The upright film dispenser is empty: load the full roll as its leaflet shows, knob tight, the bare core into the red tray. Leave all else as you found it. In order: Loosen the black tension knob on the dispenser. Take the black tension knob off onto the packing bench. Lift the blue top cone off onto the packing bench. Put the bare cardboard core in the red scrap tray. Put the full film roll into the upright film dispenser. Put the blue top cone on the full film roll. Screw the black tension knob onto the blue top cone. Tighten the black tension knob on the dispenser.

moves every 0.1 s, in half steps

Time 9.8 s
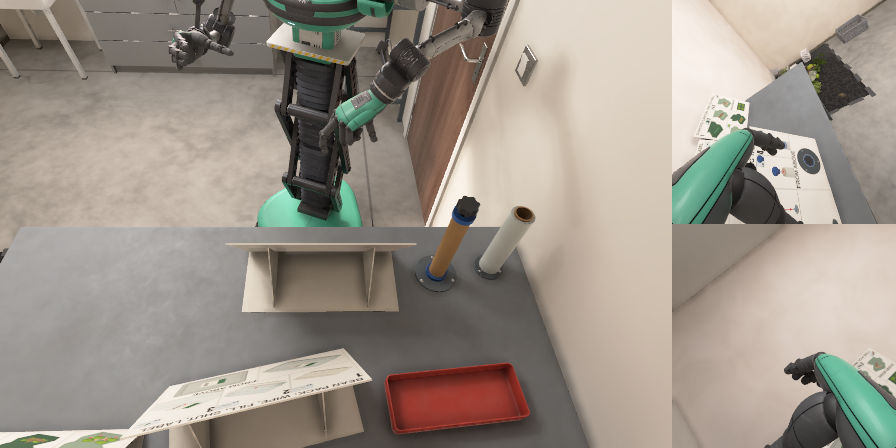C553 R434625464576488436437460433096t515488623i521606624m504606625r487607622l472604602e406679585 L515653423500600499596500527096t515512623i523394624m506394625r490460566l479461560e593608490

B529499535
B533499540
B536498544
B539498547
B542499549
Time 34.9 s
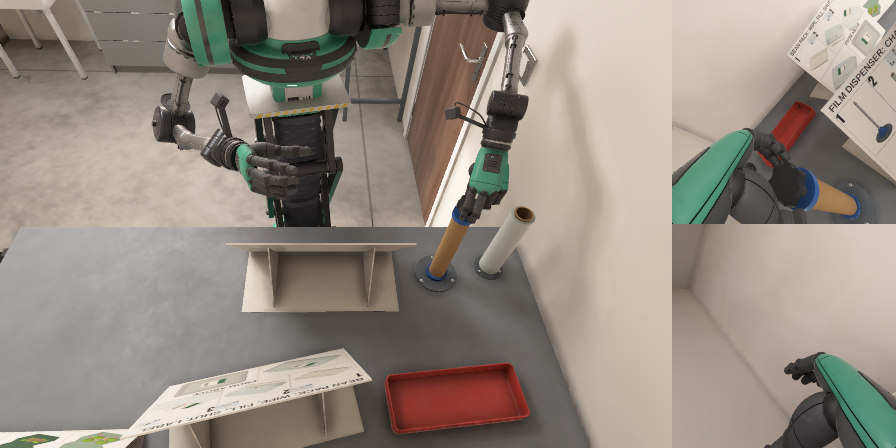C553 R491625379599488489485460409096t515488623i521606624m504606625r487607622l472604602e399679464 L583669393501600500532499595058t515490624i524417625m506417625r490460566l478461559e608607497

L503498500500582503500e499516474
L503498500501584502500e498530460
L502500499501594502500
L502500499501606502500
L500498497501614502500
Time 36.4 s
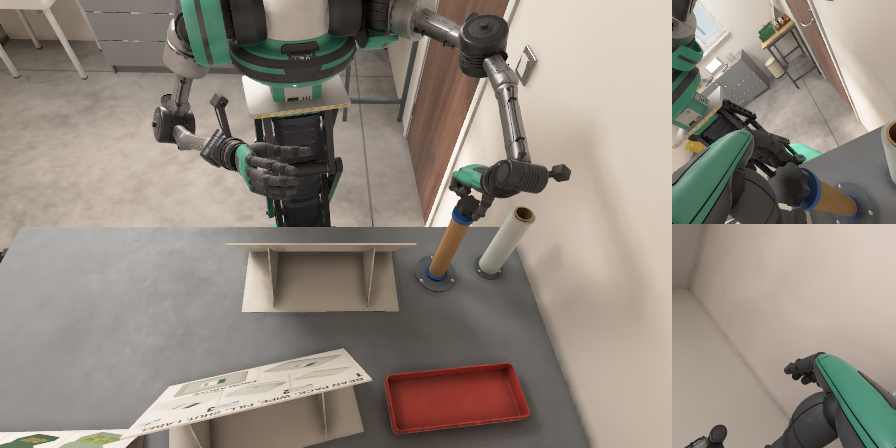C553 R490625379599488489485460409096t515488623i521606624m504606625r487607622l472604602e399680464 L583668393500600500519500402058t515490624i524417625m506417625r490460566l478461559e583607448

hold
hold
hold
L499498498500498500500t500496500i500504500m500504500
L502498499t500490500i500509500m500509500
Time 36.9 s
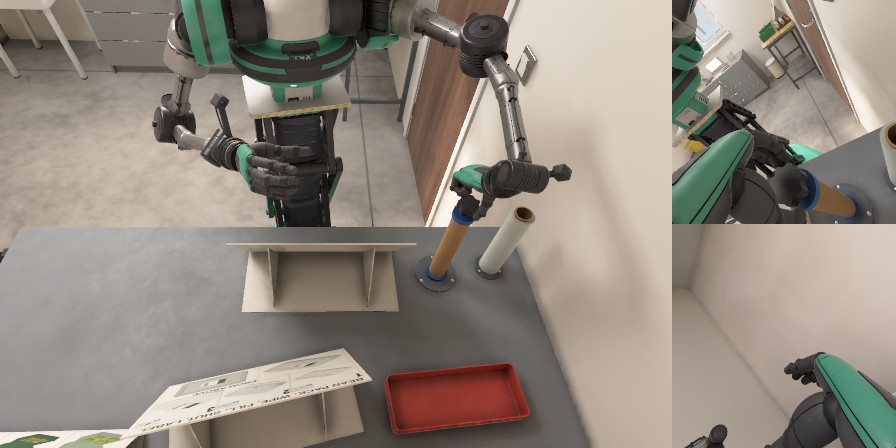C553 R491625379599488489485460409096t515488623i521606624m504606625r487607622l472604602e399679464 L583668392500600500520500402054t515488624i524419626m506419625r490460566l478461559e583607448

L503500500500498500500t500488500i500512500m500512500
L501500502t500489500i500512500m500512500
L500500500i500506500m500499500
L500500497500492500500t501485497i499507498m500507497r500500499l501500499
L500502497500454500500t503467490i498515496m499516494r500500497l501500497e503500505
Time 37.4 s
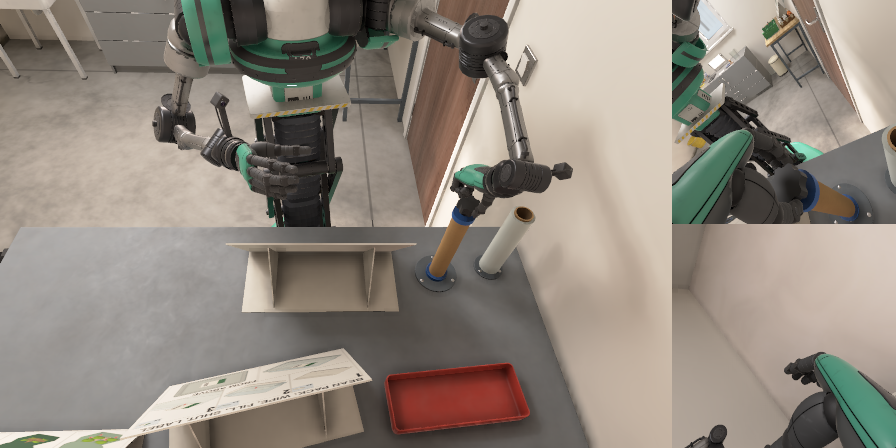C553 R491625379599488489485460409096t515488623i521606624m504606625r487607622l472604602e399679464 L583668393500600500526500403039t515480625i525427626m507425625r490460565l479461559e583607448

L499502498500412500500t504462485i497519494m499520492
L500502500498388501500t504462485i497520494m499521492r500500497l500500497
L500504500498382501500t504459482i497523493m499523491r500500497l500500498e558504562
L500504500497382500500r500500497l500500498
L499504498497382500500r500500497l501499498
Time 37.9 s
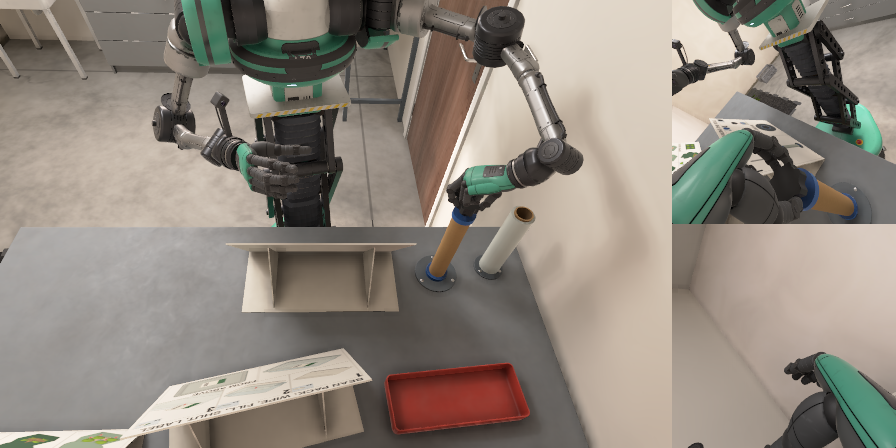C553 R491625380599488489485460409096t515488623i521606624m504606625r487607622l472604602e399679464 L583668393501600500596499471037t516478624i525427625m505425625r490460560l479460555e594608460

L500506497498382501500r500500497l501499498e563496610
L500506497498380501500
L500506497497380500500t503459483m500522492r500499498l500500498
L502508496497384500500e530494604
L502508496497396500500e518492581
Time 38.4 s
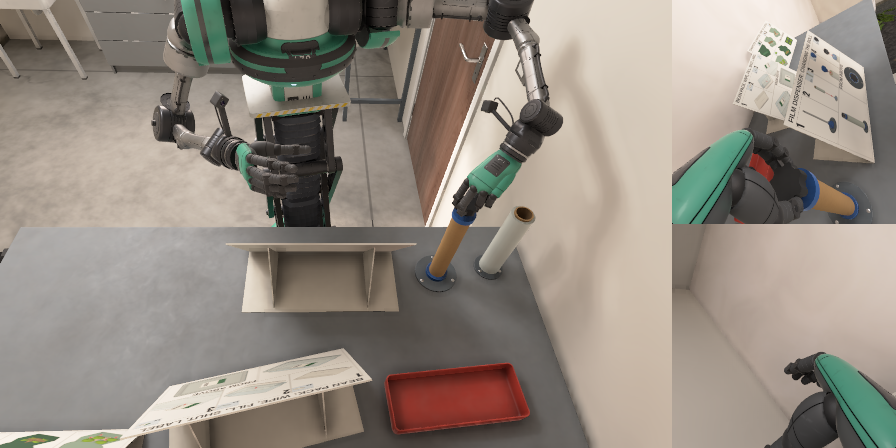C553 R490625380599488489485460409096t515488623i521606624m504606625r487607622l472604602e399679464 L583668393500600501572499569037t517478624i525428625m505426625r490459557l479460552e606607487

L502508496497406500500i496522493r499499499l500499499e510496559
L502508496497414500500e506498543
L502508496499418498500e504502529
L504508495499420498500t502458483r500499499l500499500e503512515
L505508497499418498500e502514503
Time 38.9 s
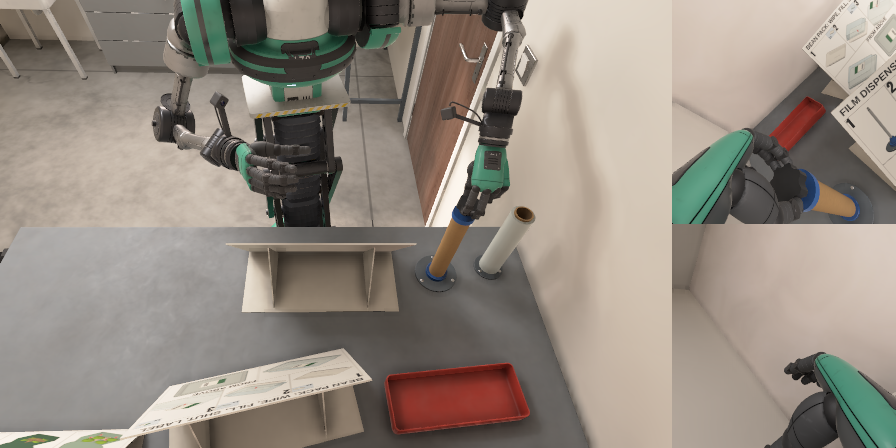C553 R490625380599488489485460409096t515488623i521606624m504606625r487607622l472604602e399679464 L582668393499600500504500600037t516479624i525428625m505426625r490458556l478458551e608607498

L505508497499414498500e500506486
L505508497500408497500
L506508498500398497500
L506506498500388497500
L506506498500382497500e471480400
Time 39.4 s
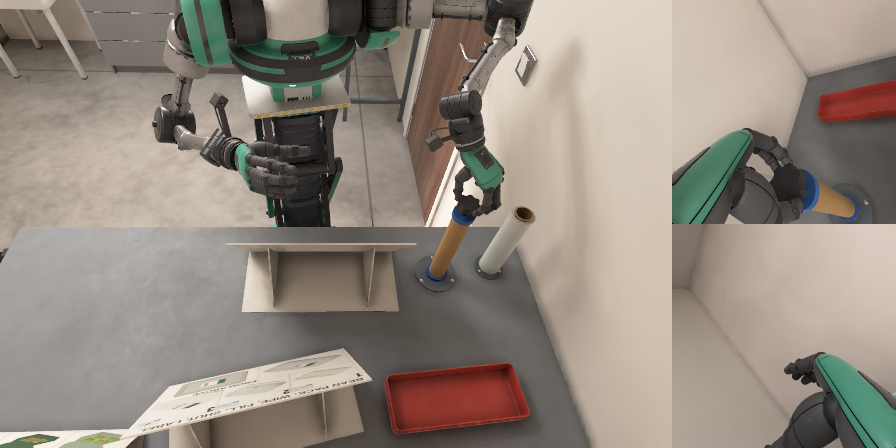C553 R490625379599488489485460409096t515488623i521606624m504606625r487607622l472604602e399680464 L582668392499600499424499565037t516479624i525428625m505426625r490458556l478458551e606606486

L506504501500380497500
L506504501500380497500e453492396
L504504502502382499500
L502502503502382499500e446500413
L501504504504382499500e439480421
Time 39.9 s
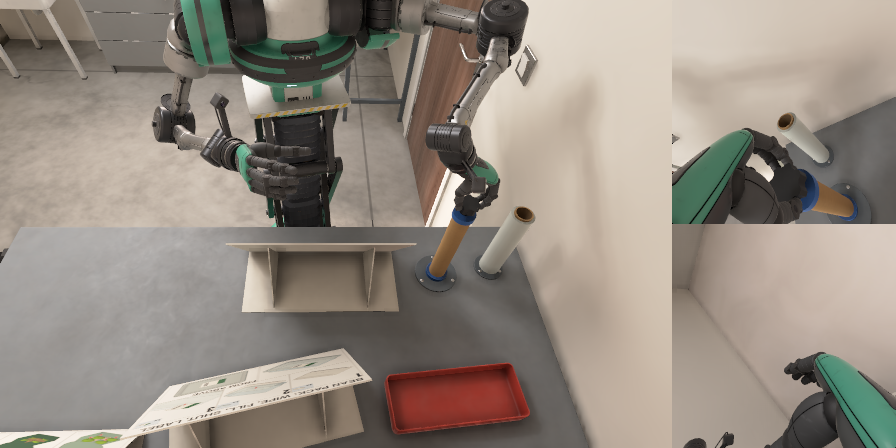C553 R491625379599488489485460409096t515488623i521606624m504606625r487607622l472604602e399679464 L583668392499600499407499463037t515479624i525428625m505426625r490458556l478458551e595604462

L501502504504382499500e436470430
L498500504502382499500e442480443
L498500504502416499500e460488465
L497500502500462500500
hold
